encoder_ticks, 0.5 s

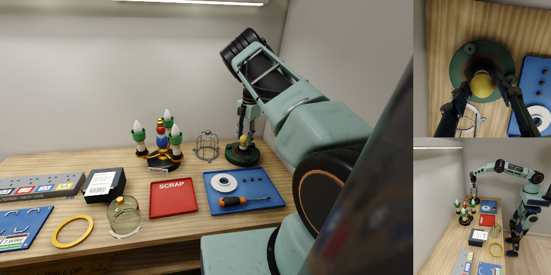R joints -9 72 -43 57 45 65 37, 675 -114 106, 0 0 -100, -92 -39 0, 55. Torso joints 454. Base. Camera -87 187 580, 85 -13 -51, -14 -99 2
1949,2871,1564,2699,2563,2784,2467,55,454,0,0,2048

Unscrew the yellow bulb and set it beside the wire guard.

1912,2902,1464,2709,2671,2817,3165,55,453,0,0,2048
